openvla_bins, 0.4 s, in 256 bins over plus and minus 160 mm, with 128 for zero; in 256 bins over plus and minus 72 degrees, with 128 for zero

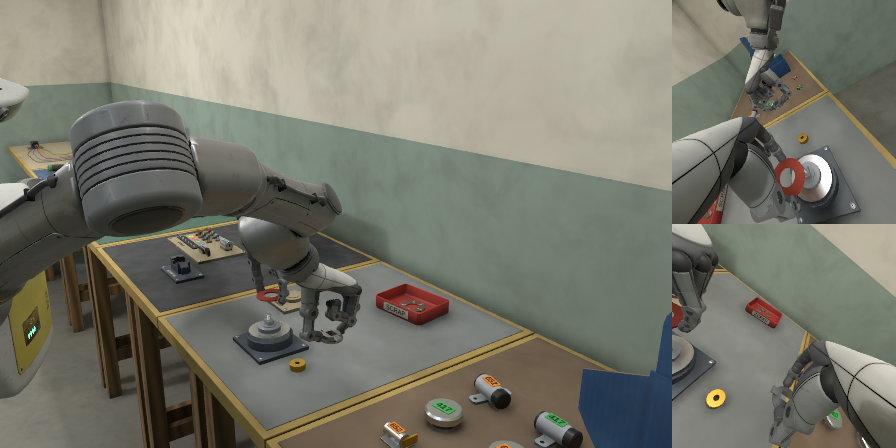R -10 183 992, 1 96 29, 83 -17 53, 17, tips 16 27 122, 18 74 124, 7 48 68, -11 47 60. L -123 130 1147, 2 96 28, -72 -18 67, 34, tips 13 -15 134, 16 -81 135, 7 -48 70, -11 -46 62. Base. Camera 556, -1 -96 -29

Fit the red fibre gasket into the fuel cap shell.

128 128 128 128 128 128 6 128 128 128 128 128 128 128 128 128 128 128 128 126 146 118 129 133 129 45 128 128 128 128 128 128 128 128 128 128 128 128 128 128 128
